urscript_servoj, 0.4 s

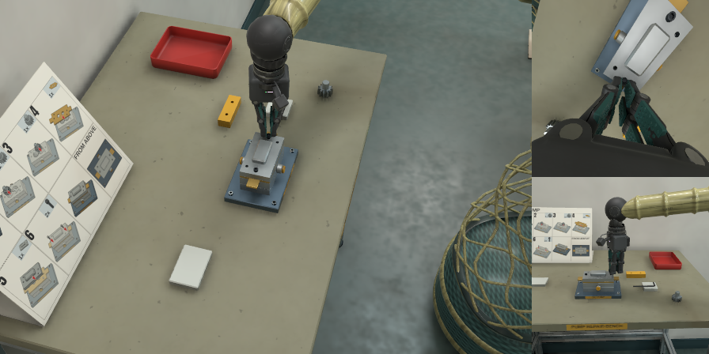R joints 114 19 67 80 115 80 -33, 838 9 100, 0 0 -100, 100 -5 0, 8. Torso joints 505. Camera 931 1039 1132, -6 -65 -76, -100 8 0
servoj([1.9933, 0.3316, 1.1679, 1.4046, 2.0074, 1.4004, -0.5697])
rq_move(237)
set_torso([0.505])

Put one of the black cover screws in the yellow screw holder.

servoj([1.9450, 0.3305, 1.2354, 1.3628, 1.9614, 1.4480, -1.1521])
rq_move(255)
